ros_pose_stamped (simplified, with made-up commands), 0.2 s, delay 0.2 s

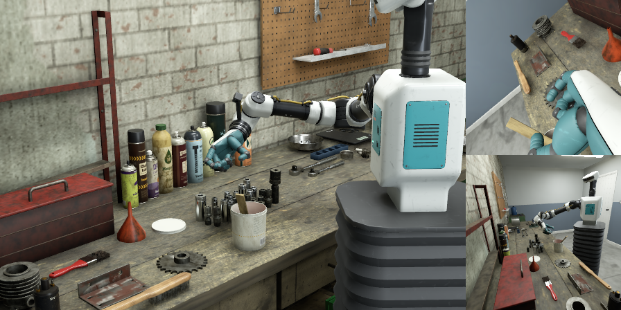R 413 -262 227, -28 89 -37, 95 19 -26, 32, tips 16 14 108, 16 79 109, 7 43 74, -10 40 66, -22 39 60. Camera 389 1500 783, 1 -96 -29, -100 -1 -2
pose: {position: {x: 0.4127, y: -0.2617, z: 0.2270}, orientation: {x: -0.577, y: -0.593, z: -0.266, w: 0.495}}
gripper: {position: 0.0321}
thumb: {thumb_x: 0.0158, thumb_y: 0.0143, thumb_z: 0.1083}
index: {index_x: 0.0160, index_y: 0.0793, index_z: 0.1087}
middle: {middle_x: 0.0065, middle_y: 0.0433, middle_z: 0.0737}
ring: {ring_x: -0.0098, ring_y: 0.0400, ring_z: 0.0658}
little: {little_x: -0.0215, little_y: 0.0389, little_z: 0.0596}

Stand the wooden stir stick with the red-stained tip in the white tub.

finished: true
